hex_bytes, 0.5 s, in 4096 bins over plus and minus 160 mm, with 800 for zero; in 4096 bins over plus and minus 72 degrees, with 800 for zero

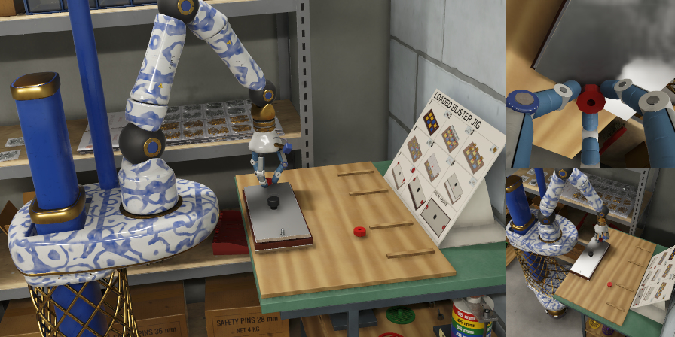R -6 698 1575, -1 100 0, -98 -1 -19, 25, tips 0 -20 147, 17 10 148, -19 10 148. Base. Camera 766, -3 39 92, 100 6 0

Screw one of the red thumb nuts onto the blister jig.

8058017FB802805932F2E8008D979874B78676E8DD785766800800800
